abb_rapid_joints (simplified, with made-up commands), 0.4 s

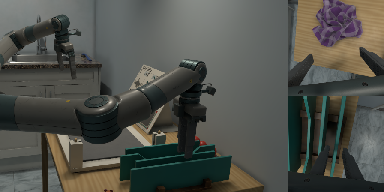R joints 95 45 -77 69 87 -106 24, 705 -420 138, 0 0 -100, 0 -100 0, 36. L joints 124 69 -94 120 -79 110 -114, 478 434 238, 16 18 -97, 29 -95 -13, 128. Torso joints 537. Base. Camera 192 -1275 565, 38 89 -25, 93 -38 5
T_ROB_R: MoveAbsJ [94.5,45.4,-76.8,69.3,87.1,-106.4,23.6], v10, fine, tool0;
T_ROB_R: g_MoveTo 36.0;
T_ROB_L: MoveAbsJ [124.1,68.8,-93.6,119.8,-79.4,110.5,-114.2], v10, fine, tool0;
T_ROB_L: g_MoveTo 128.0;
Set_torso [536.6];
Set_base [0.0,0.0,0.0];

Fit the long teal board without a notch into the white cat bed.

T_ROB_R: MoveAbsJ [90.4,46.3,-76.9,71.1,85.9,-102.6,24.1], v80, fine, tool0;
T_ROB_L: MoveAbsJ [124.1,68.7,-93.6,119.7,-79.4,110.4,-114.2], v10, fine, tool0;
Set_base [0.1,0.1,0.0];
